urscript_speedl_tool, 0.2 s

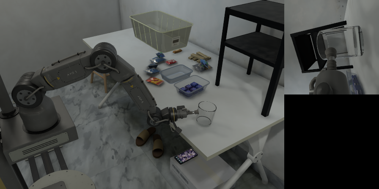R 219 685 876, 100 -5 4, 5 100 1, 0. Base. Camera 762, -3 55 83, 100 5 0

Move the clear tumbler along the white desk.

speedl(in_tool([0.004, 0.056, -0.001, 0.00, 0.00, 0.00]), a=5)
rq_move(255)
set_base([0.000, 0.000, 0.00])
